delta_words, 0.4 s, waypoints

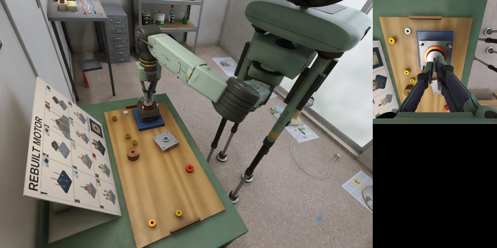R -91 497 655, 0 100 1, 91 0 42, 7. Base. Camera 646, 10 69 71, 99 -14 0

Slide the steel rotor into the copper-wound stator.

R down 10 close 7 B500500500
